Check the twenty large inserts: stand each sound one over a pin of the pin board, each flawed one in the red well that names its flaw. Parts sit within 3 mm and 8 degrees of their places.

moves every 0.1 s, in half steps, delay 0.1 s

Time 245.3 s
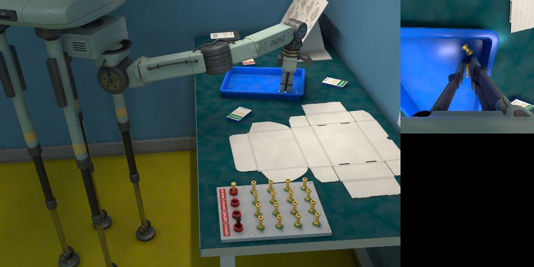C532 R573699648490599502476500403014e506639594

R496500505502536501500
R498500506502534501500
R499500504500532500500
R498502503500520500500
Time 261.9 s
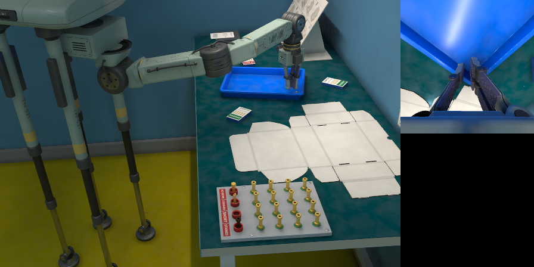C532 R577692645500600500589500546013e505639591

R500522500
R500516500
R500510500
R497506508
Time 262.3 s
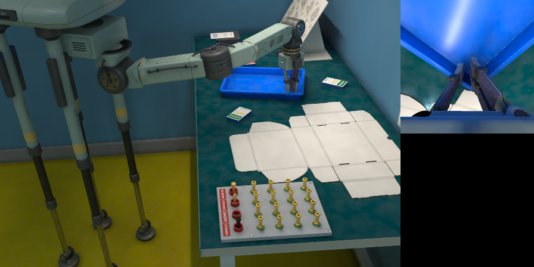C532 R577697645500600500589500546013e505641590

R492502514
R490502520
R490502520
R494502515
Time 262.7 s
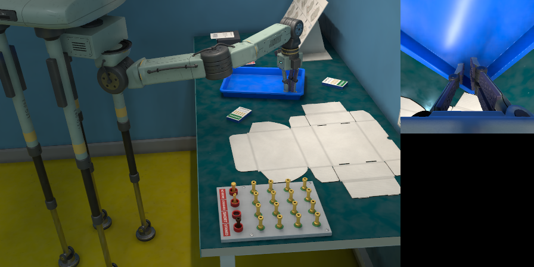C532 R576697648500600500589500546013e505641591

R497500508
R498500503
R496500505
R498498506
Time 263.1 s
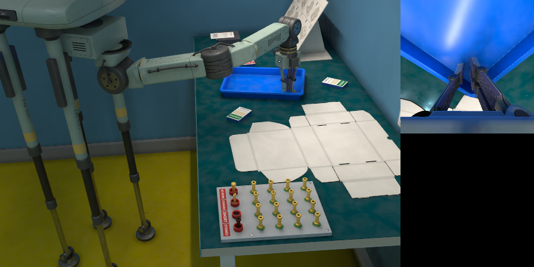C532 R574697650500600500589500546013e506641592

R498498506
R498496503
R498494503
R499484502
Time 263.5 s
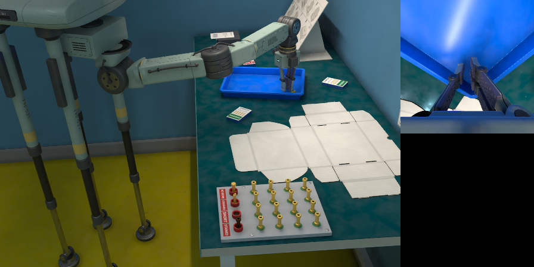C532 R574697651500600500589500546013e506641592

R499474502500498500509
R500478500500492500500
R501490498501484498500
R502498497501474498500
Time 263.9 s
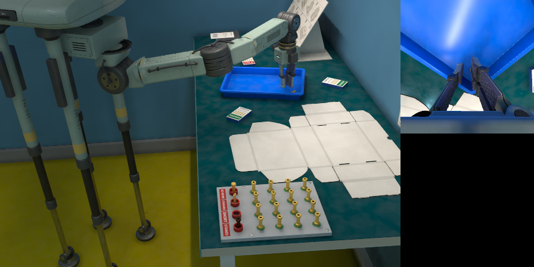C532 R574693651500600500588500548020e505639592

R504496495501464498500
R504494495501454496500
R504494495501448496500
R502494494499444494500
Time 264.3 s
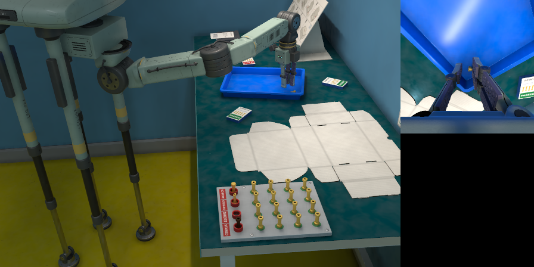C532 R574692650502600501573498568022e505639591

R504494495499442494500
R504496495500440493500
R504498495499442494500
R504498495499442494500
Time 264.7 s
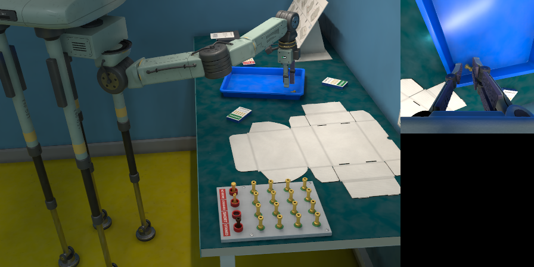C532 R575691649506600503538495592022e504639588

R504498495498442493500
R502502494498442493500
R502502494498446493500
R504502495498452493500
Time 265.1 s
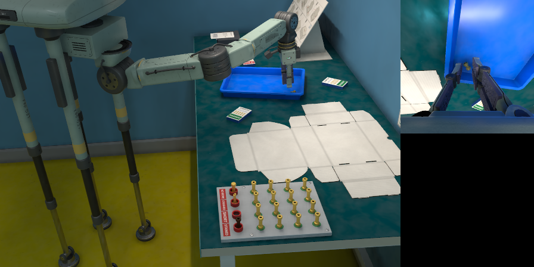C532 R576690648509600504496496600022e504640585

R502502497498456493500
R502504497498464496500
R502502497498472496500
R501502498498480496500
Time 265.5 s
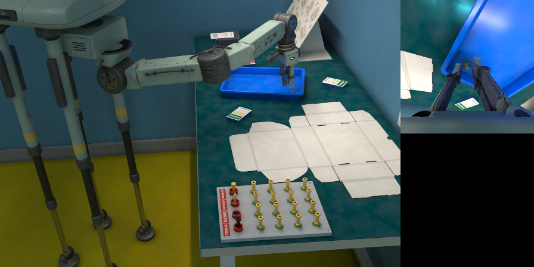C532 R576691647511599506464498593022e503641583

R501500498498486499500
hold
R500500500500498500500
hold
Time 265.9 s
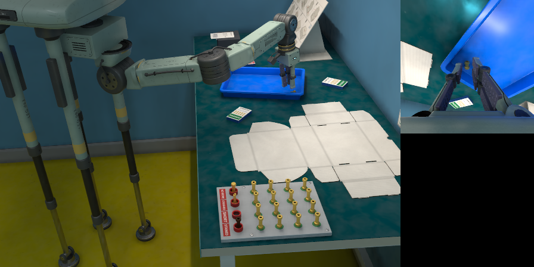C532 R576691647512599506454500589022e503641582

hold
R500512500500498500500
R501524498500494500500
R500536497
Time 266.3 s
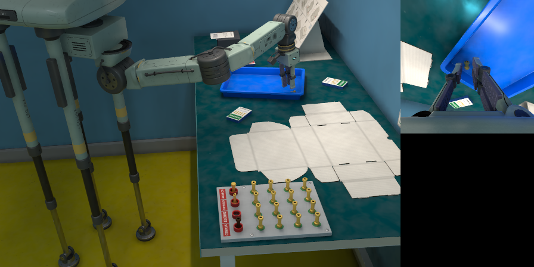C532 R576692647512599507454500589022e503641582

R498536499
R500528500
R500518500500500500487
R500508500
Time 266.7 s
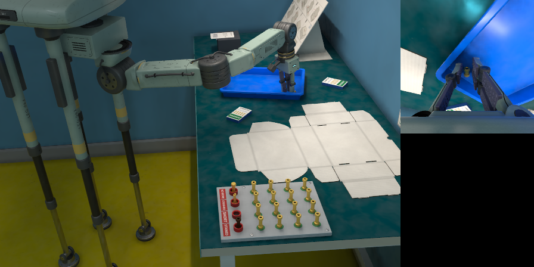C532 R576699647512599507452500588022e503645581

hold
hold
hold
hold
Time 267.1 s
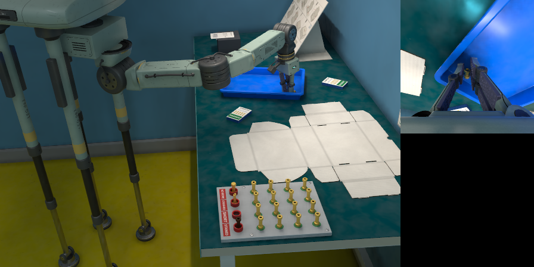C532 R576700647512599507452500587014e503645581

R500498500500500500495
R500482500
R500460497500502500500
R493442480504510501500
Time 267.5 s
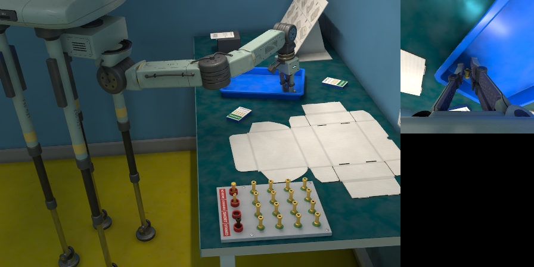C532 R576699647512599507452500587013e503644581

R484434458510520500500
R473438425517534500500
R464446401522544504500
R459460387525550503500
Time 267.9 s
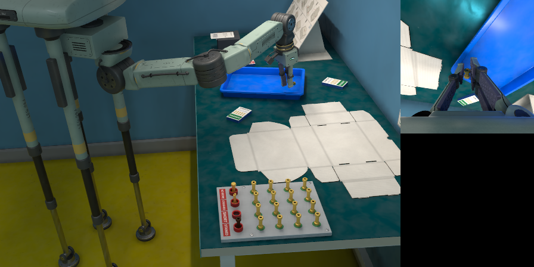C532 R573686638514598511465494593013e498639571

R455468379526554505500
R454476381528554506500
R453482378530554507500
R453486378531554505500
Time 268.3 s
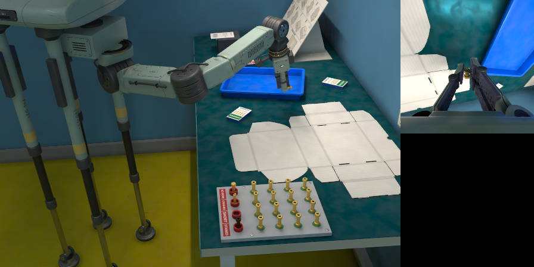C532 R564678614519595524502476597013e481640548

R454488381531552505500
R453488378531552505500
R452492377532552507500
R453494378534552505500
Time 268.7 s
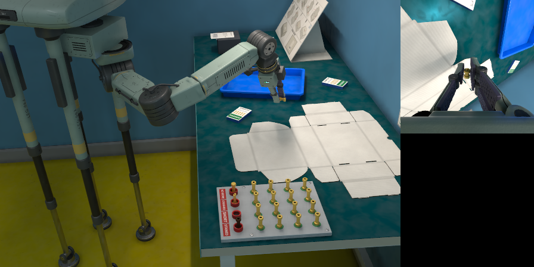C532 R554675588527589536538456581013e459647531

R454496381534550505500
R450498379535550506500
R452500377536550505500
R452502380536548505500
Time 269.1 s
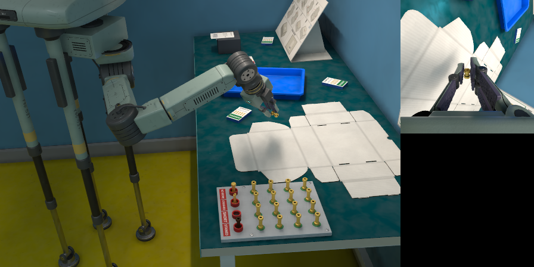C532 R544674563540580545565441548013e436657523

R452504380536546505500
R452506380539544504500
R452506377540546503500
R450508379540544503500
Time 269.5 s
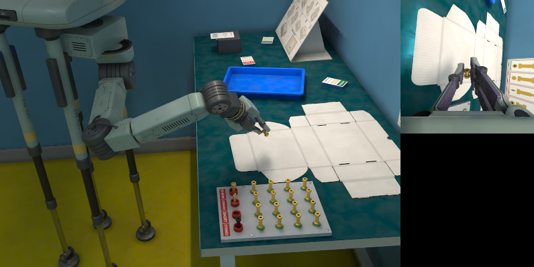C532 R533675537554568550576436505013e418666522

R452510383540542503500
R452514380543540502500
R454518381542538501500
R452520383542538501500
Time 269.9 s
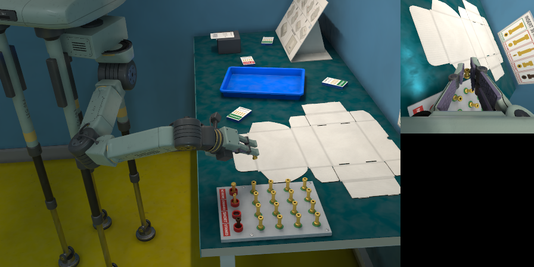C532 R523677511569553549572442462013e407674524

R454524384541536498500
R459528397537532497500
R465530412531526498500
R474532431526520499500
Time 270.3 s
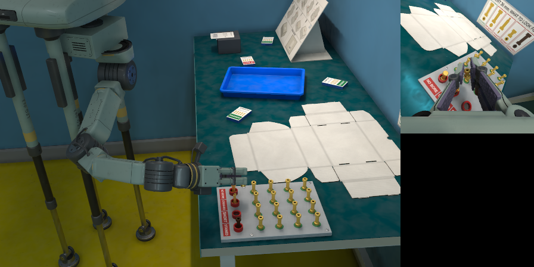C532 R513682487581539544558458430013e405680526

R481536449521514498500
R490536470511508498500
R497530488
R501514498500502500500
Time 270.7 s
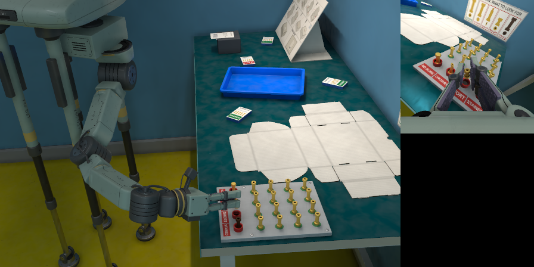C532 R508689476586531541549469419013e407682526

R500504500
hold
hold
R500504500
